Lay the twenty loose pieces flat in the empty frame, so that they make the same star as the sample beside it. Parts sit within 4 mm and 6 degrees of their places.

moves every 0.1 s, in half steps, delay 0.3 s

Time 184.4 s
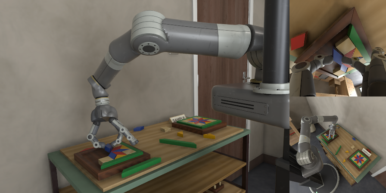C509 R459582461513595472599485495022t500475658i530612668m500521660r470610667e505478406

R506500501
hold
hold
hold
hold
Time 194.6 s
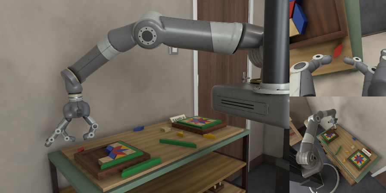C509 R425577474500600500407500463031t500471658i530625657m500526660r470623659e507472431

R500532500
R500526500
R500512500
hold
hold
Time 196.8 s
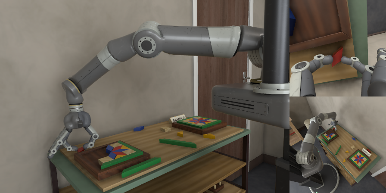C509 R425588473500600500407500464021t500475658i530618663m500519660r470618662e506479433

R519436484500506500500i500502499r500497502
R535446465500512500500
R553474448500524500500e518422436
R568494436500532500500e522428427
R576498427500536500500e527432425
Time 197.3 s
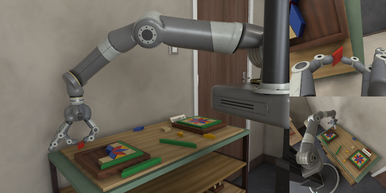C509 R428577471499600500406499467021t500475658i530615665m500520660r470612667e508464427

R581498423500536500500e531436427
R575500431501534498500e530448436
R565502441499530497500e525464448
R548508457498520499500e519478462
R533508469498512499500
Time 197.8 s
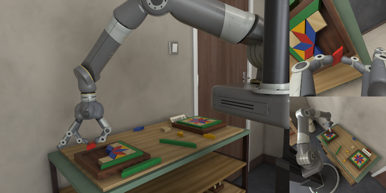C509 R445575454498600500400498494021t500476658i530615666m500520660r470611668e514448411

R517506484
hold
hold
hold
hold
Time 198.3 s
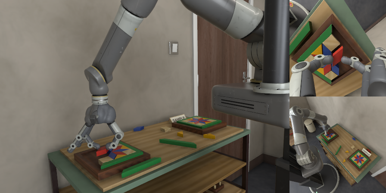C509 R457576443498600500401498512021t500476658i530614666m500520660r470611668e519442402

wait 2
R503502499
R503506499502502501500
R501510498
R500510500502500501500
R499510502
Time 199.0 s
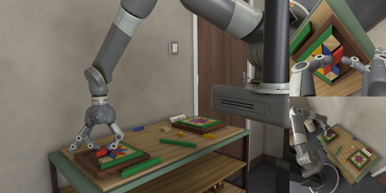C509 R457577443498600500401498512021t500476658i530614666m500520660r470611668e519442402

R502510501
R503512499
R501512498
R500510500
R502508501
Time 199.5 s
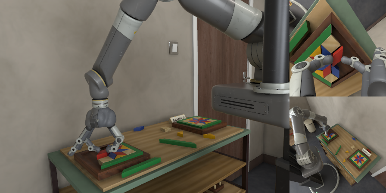C509 R457580443498600501401498512021t500476658i530614666m500520660r470611668e518443401

R504504500
R506500499
R506498499
R506500499
hold
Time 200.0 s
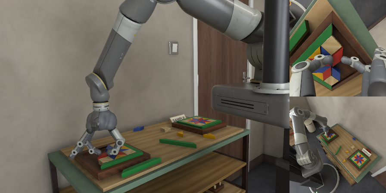C509 R458582443498600501401498512021t500476658i530614666m500520660r470611668e517445402

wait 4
Rt500501500i500501499m500498499
Rt500501500i500501500m500499500
Rt500499500m500501500
R500498500t500497500i500501499m500503500
Rt500495500m500505500
